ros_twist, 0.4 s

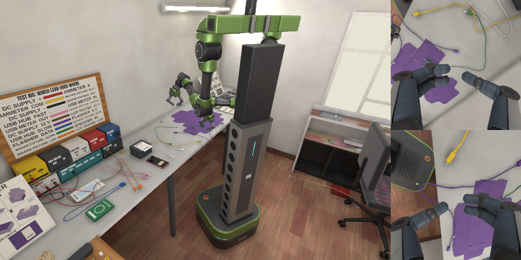R 305 84 892, 21 14 -97, 78 57 25, 25, tips 0 -22 129, 12 20 130, -12 21 131. L 465 280 1071, 0 0 -100, 40 92 0, 19, tips 0 19 129, 12 -18 131, -12 -18 131. Base. Camera -992 860 1757, 76 -40 -50, -46 -89 2

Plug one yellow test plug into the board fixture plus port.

right_twist: {linear: {x: -0.048, y: 0.081, z: -0.047}, angular: {x: -0.21, y: 0.31, z: -1.11}}
right_gripper: {position: 0.020}
right_thumb: {thumb_x: 0.000, thumb_y: 0.004, thumb_z: -0.002}
right_index: {index_x: 0.000, index_y: -0.004, index_z: -0.002}
right_middle: {middle_x: 0.000, middle_y: -0.007, middle_z: -0.002}
left_twist: {linear: {x: 0.000, y: 0.001, z: 0.000}, angular: {x: 0.00, y: 0.00, z: 0.00}}
left_gripper: {position: 0.019}
left_thumb: {thumb_x: 0.000, thumb_y: 0.000, thumb_z: 0.000}
left_index: {index_x: 0.000, index_y: 0.000, index_z: 0.000}
left_middle: {middle_x: 0.000, middle_y: 0.000, middle_z: 0.000}
cmd_vel: {linear: {x: 0.000, y: 0.000}, angular: {z: 0.000}}
